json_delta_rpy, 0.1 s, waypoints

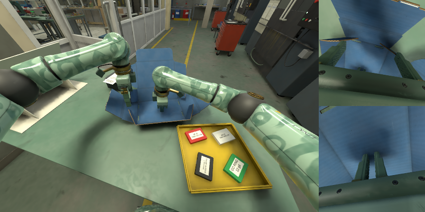R 574 -14 16, 12 -1 -99, -99 -2 -12, 13. L 570 143 107, -7 -2 -100, 99 14 -7, 110. Base. Head 0 46. Camera 181 0 440, 69 0 -72, 0 -100 0

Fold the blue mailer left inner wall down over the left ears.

{"right": {"position": {"x": 0.2, "y": -0.2, "z": -4.1}, "rotation": {"roll": 0.1, "pitch": 0.1, "yaw": -0.1}}, "left": {"position": {"x": -6.6, "y": -1.2, "z": -5.7}, "rotation": {"roll": -0.2, "pitch": 0.1, "yaw": -0.8}}, "base": {"forward": -0.1, "left": -0.1, "turn_left": 0.0}, "head": {"pan": 0.1, "tilt": 0.0}}
